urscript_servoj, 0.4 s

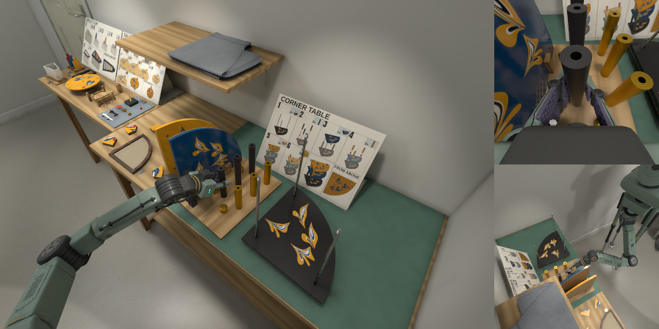R joints -53 64 72 108 -42 -64 -29, 898 -40 874, 79 -25 -56, -31 -95 0, 24. Torso joints 608. Base. Camera 353 -385 1604, 64 30 -71, 42 -91 0
servoj([-0.9253, 1.1120, 1.2516, 1.8911, -0.7381, -1.1149, -0.5057])
rq_move(204)
set_torso([0.608])
set_base([0.000, 0.000, 0.0000])

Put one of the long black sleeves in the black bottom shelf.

servoj([-0.8849, 1.2072, 1.1710, 1.8810, -0.8244, -1.1827, -0.5212])
rq_move(255)
set_base([0.000, 0.000, 0.0001])
